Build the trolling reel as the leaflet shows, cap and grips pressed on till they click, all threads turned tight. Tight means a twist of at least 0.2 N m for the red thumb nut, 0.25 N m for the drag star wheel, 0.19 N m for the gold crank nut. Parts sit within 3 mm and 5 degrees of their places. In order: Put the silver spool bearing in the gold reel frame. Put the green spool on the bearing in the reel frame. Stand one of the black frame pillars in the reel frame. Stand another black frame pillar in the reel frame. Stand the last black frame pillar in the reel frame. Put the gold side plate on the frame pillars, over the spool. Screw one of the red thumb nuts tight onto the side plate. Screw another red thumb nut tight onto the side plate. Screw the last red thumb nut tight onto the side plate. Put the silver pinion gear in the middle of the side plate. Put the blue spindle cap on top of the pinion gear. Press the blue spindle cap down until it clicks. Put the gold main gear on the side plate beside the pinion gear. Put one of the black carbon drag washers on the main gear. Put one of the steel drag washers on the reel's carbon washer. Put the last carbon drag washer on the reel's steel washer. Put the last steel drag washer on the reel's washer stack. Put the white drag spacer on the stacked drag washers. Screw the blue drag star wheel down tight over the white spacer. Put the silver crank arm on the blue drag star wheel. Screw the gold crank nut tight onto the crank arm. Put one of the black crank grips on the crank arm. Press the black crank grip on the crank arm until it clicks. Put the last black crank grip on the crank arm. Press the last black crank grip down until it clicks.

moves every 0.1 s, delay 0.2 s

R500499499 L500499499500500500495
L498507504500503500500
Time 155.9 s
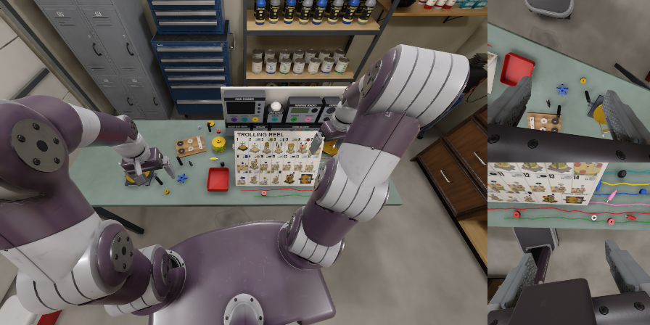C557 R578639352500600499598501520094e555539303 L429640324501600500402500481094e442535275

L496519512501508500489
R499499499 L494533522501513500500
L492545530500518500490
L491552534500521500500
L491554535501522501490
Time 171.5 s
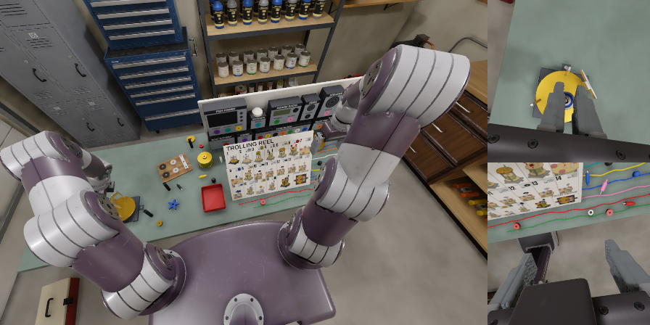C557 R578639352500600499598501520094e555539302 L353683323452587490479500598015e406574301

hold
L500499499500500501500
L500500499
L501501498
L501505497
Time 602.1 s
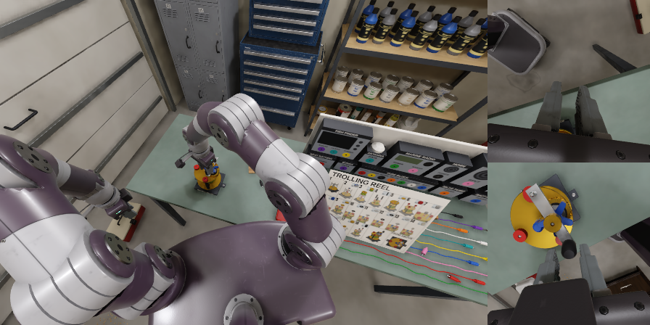C557 R463671350500600500578500437030e498565315 L399668304500600500434500575022e424550278

hold
hold
hold
hold
R501499499500500500481
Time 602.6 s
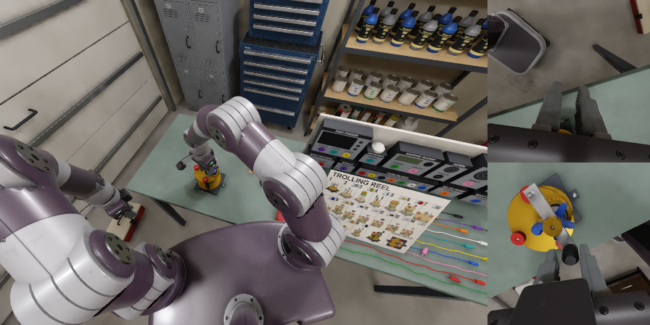C557 R463675350500600500578500437030e497568316 L399668304500600500434500575022e425550278

hold
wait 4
R501498500
hold
hold
R501497500500500500510
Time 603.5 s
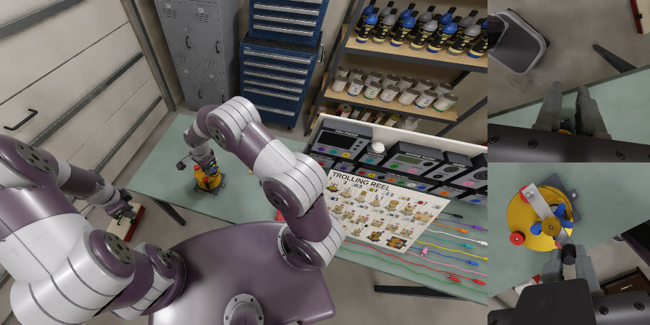C557 R463675350500600500578500437020e497568316 L399668304500600500434500575022e424551278

R501497500500500500508
hold
hold
R502493499
R504479499
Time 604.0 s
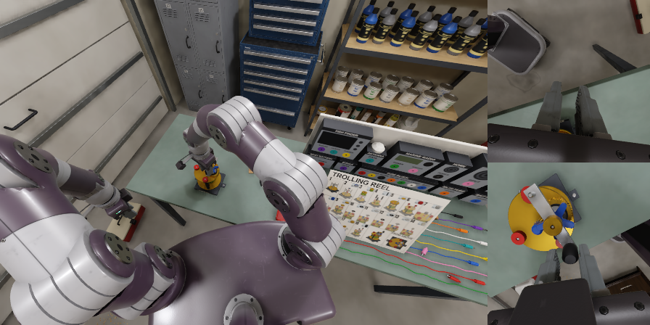C557 R463674350500600500578500437028e497567315 L399668304500600500434500575022e424550278

R518477498500498500500
R540487497500495500500
R555501496500494500503
R560513496500494500500
R561522496500494499500
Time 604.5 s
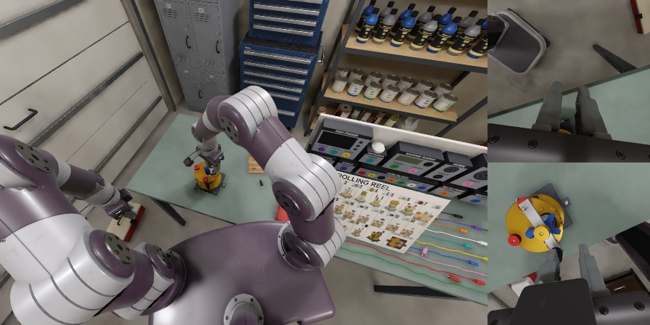C557 R474668350500600500581500441028e504560313 L399668304500600500434500575022e425550278

R560526496500494499500
R559527496500494499500
R559527496501494499500
R560527496501494499503
R560526496500493499500
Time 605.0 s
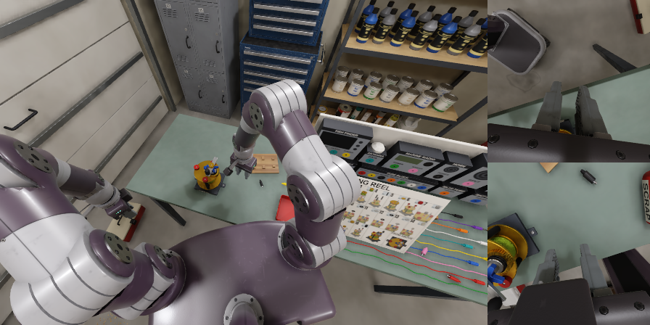C557 R505680348499600500587500450031e518560318 L399668304500600500434500575022e424551278

R559527496500493499500
R559527496501494499500
R560527495501494499500
R560527495500494499500
R559527495500494499503
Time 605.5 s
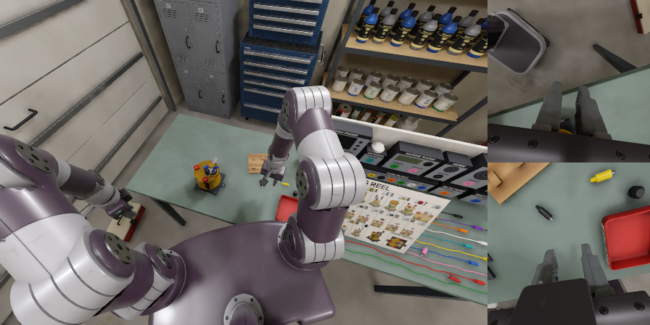C557 R535694345499600500592501461034e535568327 L399668304500600500434500575022e424551278

R559527496501494499500
R552525495501495499500
R540522495
R525516495500499499500
R511508497
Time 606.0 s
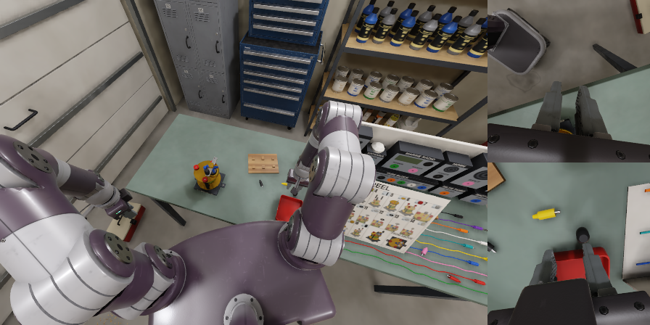C557 R564708343499600500595501470037e558581330 L399668304500600500434500575022e424550278

hold
hold
hold
hold
hold
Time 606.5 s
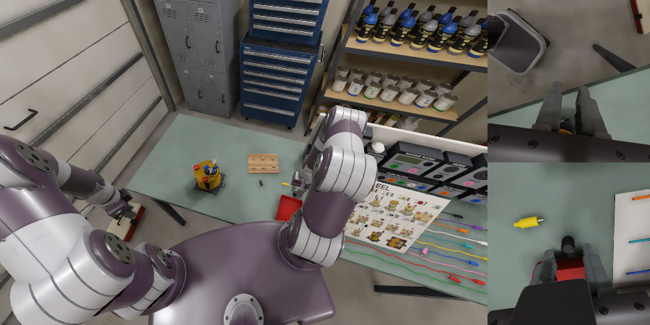C557 R568711343500600500596500471037e564585330 L399668304500600500434500575022e424551278

R500499498
hold
hold
hold
R499511499
R498522499500499500500e499522503 Le500499500
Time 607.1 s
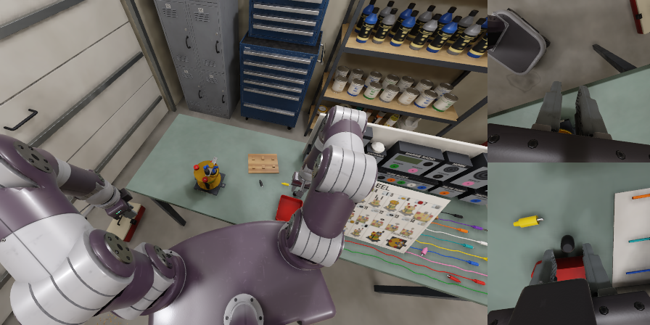C557 R568711343500600500596500471037e564585330 L399668304500600500434500575022e424551278

R499523499e498524500 Le500499500
R500518500
R500510499
hold
hold
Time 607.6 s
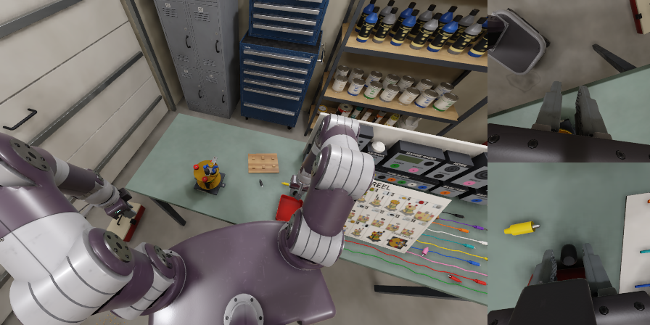C557 R568719342500600499596500472037e564593331 L399667304500600500434500575022e424549278

hold
R500499499501500500463
hold
R500499499500500500500
hold
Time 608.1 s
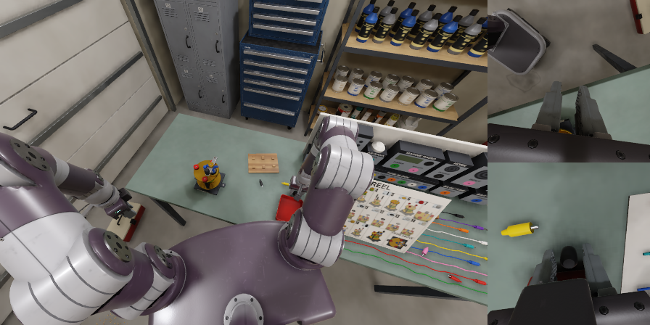C557 R568720342500600500596500472036e564594331 L399667304500600500434500575022e424550278

R500497499
R500485499
R497471499
R486459501e484464489
R473454505
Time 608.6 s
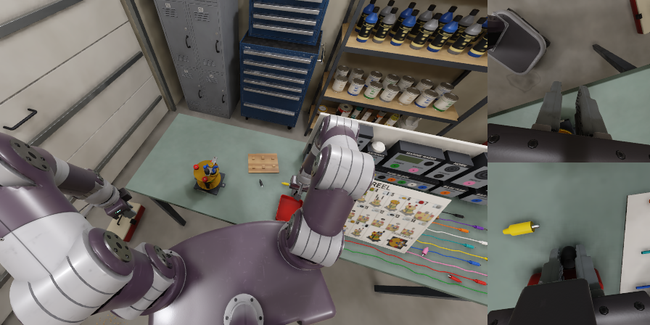C557 R568718342500600500596500472021e563592330 L399667304500600500434500575022e424550278

R458461509500498500500
R447471513
R442475515499498501500
R441476515499497501500
R442476515500497501500
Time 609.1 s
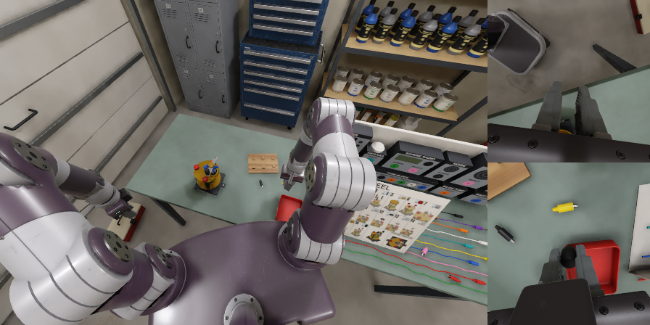C557 R552699347501600501596499473021e548574327 L399668304500600500434500575022e424550278

R442476515500497502500
R442476514500498502500
R442476515500498501500
R441476515500497501500
R441477515
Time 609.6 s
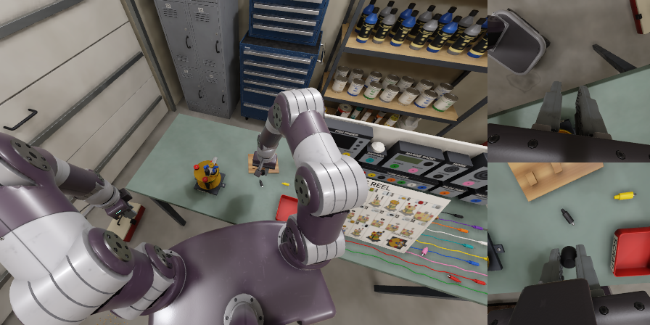C557 R521686356501600500597499478021e528567324 L399668304500600500434500575022e424550278

R442476515500498501500
R443476515500497501500
R443477515500497501500
R444480514500498501500
R454488511500498501500
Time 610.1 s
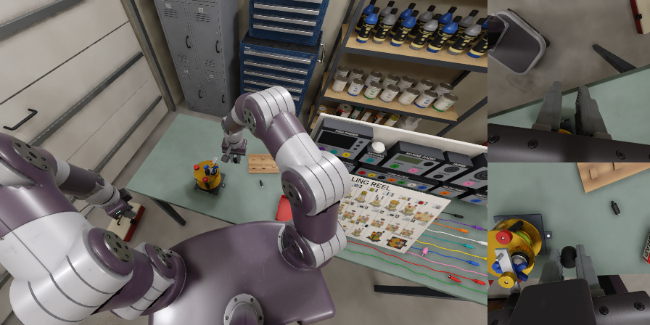C557 R491674365501600500598499482021e513566322 L399668304500600500434500575022e424550278

R467497508
R483500505
R495500501
hold
hold
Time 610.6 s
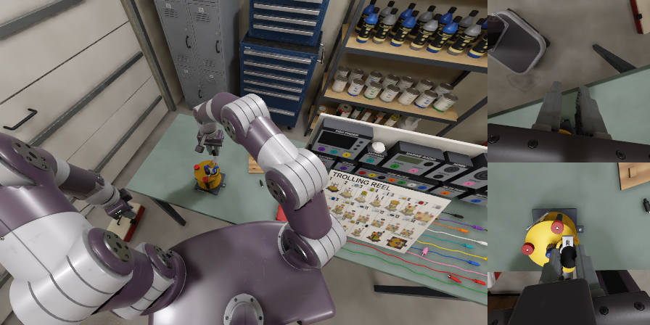C557 R470669371501600500599499485021e503572324 L399668304500600500434500575022e424550278

hold
hold
R501499500
R502499500
R502499500
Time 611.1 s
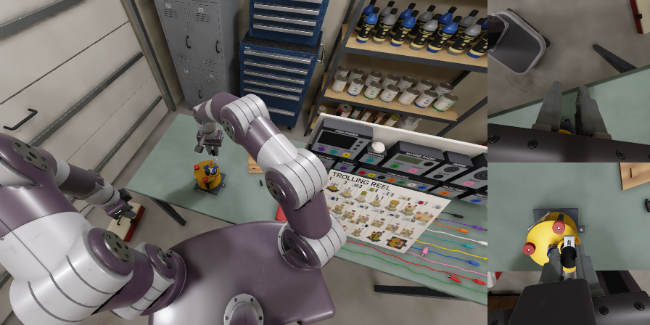C557 R469669371501600500599499485021e503572324 L399668304500600500434500575022e424550278

hold
hold
R501503499500500501500
R501508498
R502511498
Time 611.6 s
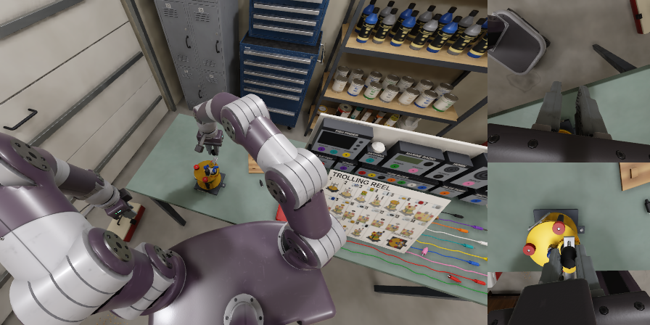C557 R469669371500600500599500485021e503572324 L399668304500600500434500575022e424550278

R501512499
R501511499
R501510499
hold
hold
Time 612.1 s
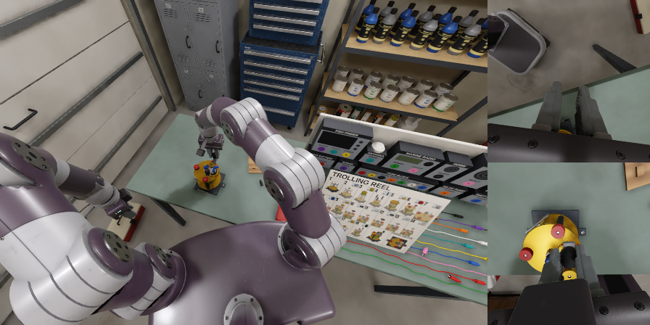C557 R469675371500600500599500485021e502576325 L399668304500600500434500575022e424550278

R501500499500500500510
hold
hold
hold
R502497499
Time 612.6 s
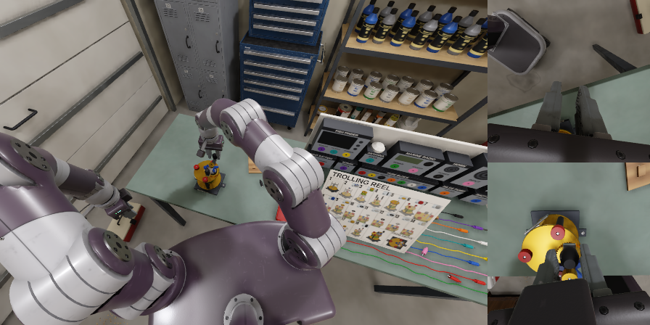C557 R469676371500600500599500485031e502577326 L399668304500600500434500575022e424550278

R502488499
R502480499
R501484499
hold
hold
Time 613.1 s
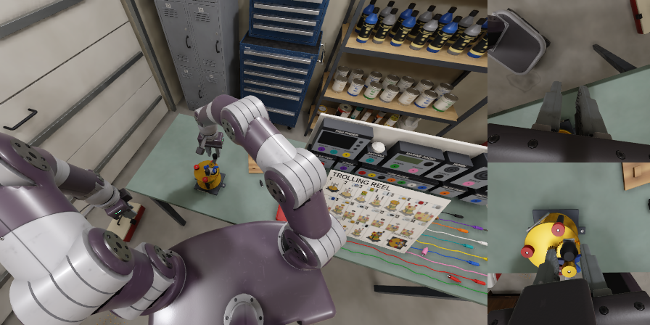C557 R470671371500600500599500485031e503574324 L399668304500600500434500575022e424550278

R501499500500500500469
hold
hold
hold
hold
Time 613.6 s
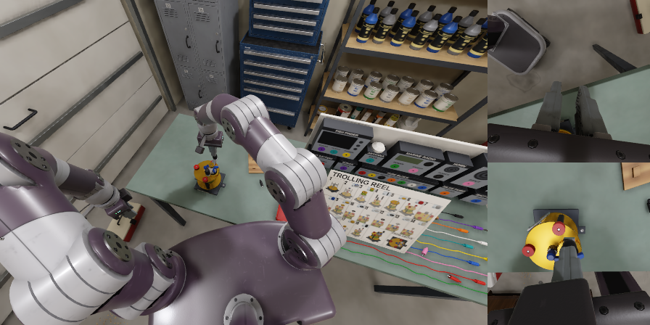C557 R469670371500600500599500485000e503573324 L399668304500600500434500575022e424550278

R502502499
R502505499
R501506499
R501507499
R501510499
R501513499
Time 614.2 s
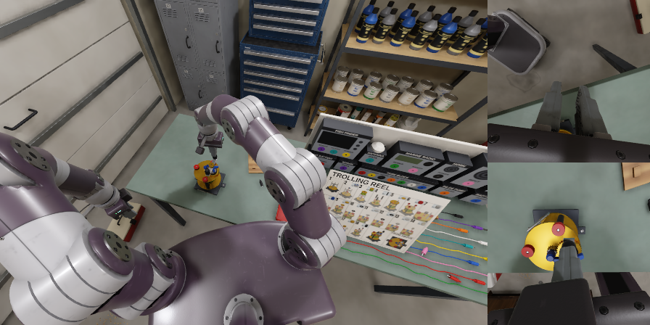C557 R469671371500600500599500485000e502574325 L399668304500600500434500575022e424550278

hold
hold
hold
R501505500
R501498499499500500530
R501497499
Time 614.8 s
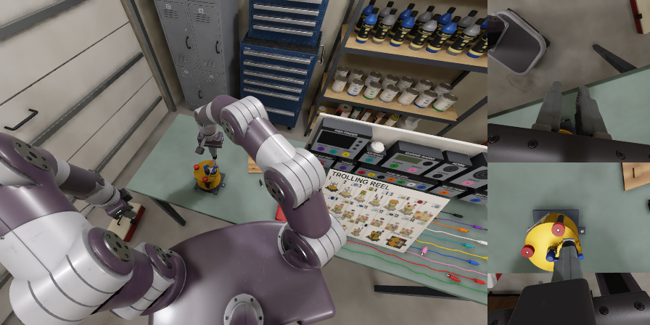C557 R469672372500600501599500485000e502574326 L399668304500600500434500575022e423550279

R501497499
hold
R502499498
R501506499
R500512500
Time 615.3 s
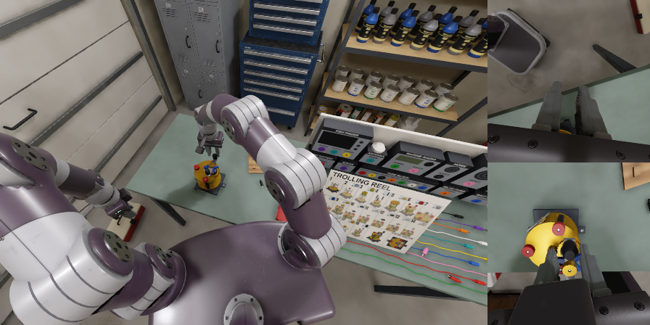C557 R470671370500600500599500485030e503573324 L399668304500600500434500575022e424550278

R500510500
R501503500
hold
R502499498501500500481
hold
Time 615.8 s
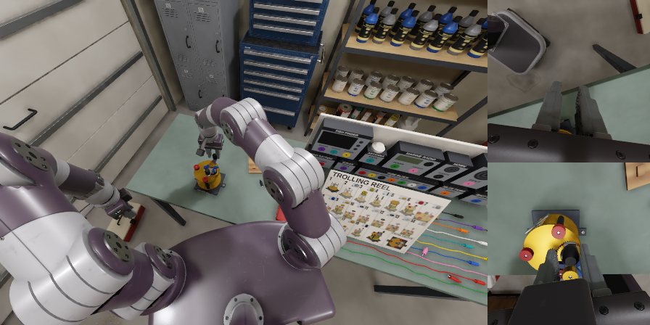C557 R469675371500600500599500485030e502576325 L399668304500600500434500575022e424550278

R501499499
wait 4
R500498499
hold
hold
R500497499500500500510
R500497499500500500507
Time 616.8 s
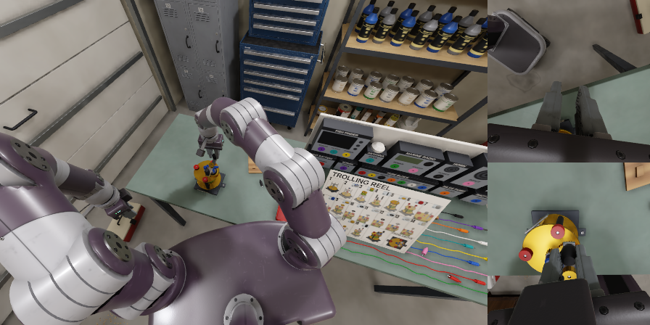C557 R469675371500600500599500485021e502576325 L399668304500600500434500575022e424550278

R501498499
hold
R503492499
R504479499500499501500
R516474495500495501510
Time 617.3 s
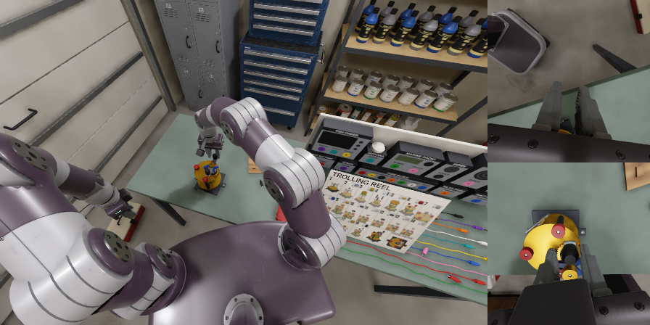C557 R469674371500600500599500485031e502575325 L399668304500600500434500575022e424550278

R537479488500489500505
R553487482500484499496
R560495480499482499500
R562501480499481499505
R562503480500481499500
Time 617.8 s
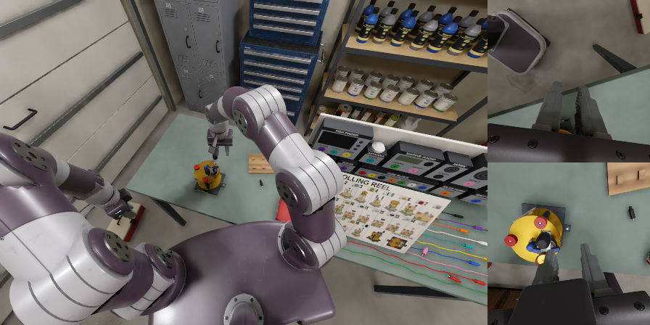C557 R483665366499600501600501500036e512563320 L399668304500600500434500575022e424550278

R562502479500481499504
R562502479500481499500
R562502479500481498504
R562502479499481498500
R562502479499481498504
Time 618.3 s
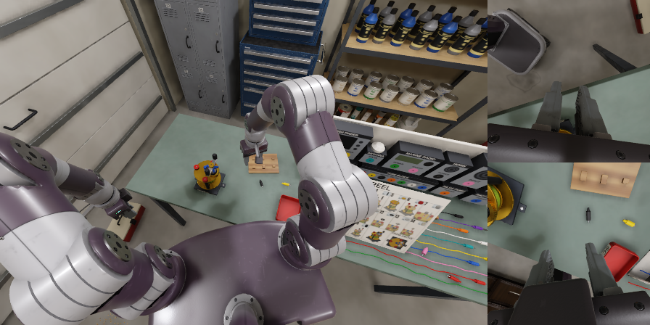C557 R514665356498600501594501534045e528554313 L399668304500600500434500575022e424550278

R562502479500482498500
R562502479500482498505
R562502479500481499500
R555502481500483499500
R544502485499487498500
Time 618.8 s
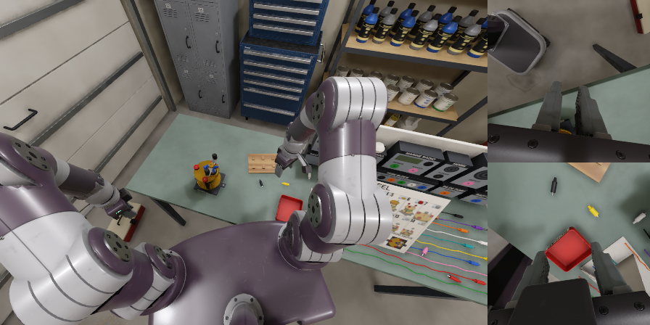C557 R546667345499600500577501564058e544550307 L399668304500600500434500575022e424550278

R529501490499491498500
R513500495
R503500498500499498503
hold
hold
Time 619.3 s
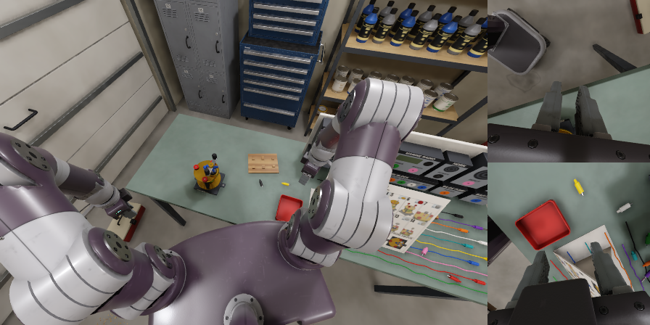C557 R565667338499600500562501579058e553550304 L399668304500600500434500575022e423550278

hold
hold
hold
hold
hold
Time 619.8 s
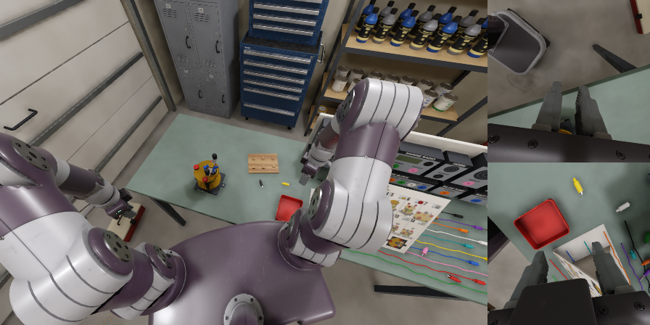C557 R565668338500600500562500579061e553550304 L399668304500600500434500575022e423550278

hold
hold
hold
hold
hold
